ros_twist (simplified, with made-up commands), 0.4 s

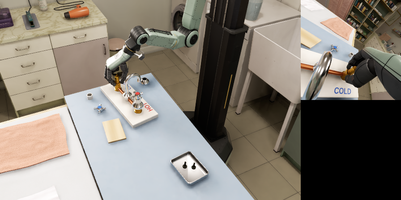R 596 67 75, 0 1 -100, 97 -25 0, 21, tips 20 36 148, 31 75 150, 8 76 150, -14 52 67. Base. Camera 1003 1190 957, -36 -67 -65, -88 47 0

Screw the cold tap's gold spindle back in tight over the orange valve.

twist: {linear: {x: 0.000, y: 0.001, z: 0.001}, angular: {x: 0.00, y: 0.00, z: -1.25}}
gripper: {position: 0.006}
thumb: {thumb_x: 0.001, thumb_y: 0.005, thumb_z: -0.001}
index: {index_x: 0.000, index_y: 0.000, index_z: 0.000}
middle: {middle_x: -0.002, middle_y: -0.002, middle_z: 0.000}
ring: {ring_x: 0.000, ring_y: 0.000, ring_z: 0.000}
cmd_vel: {linear: {x: 0.000, y: 0.000}, angular: {z: 0.000}}
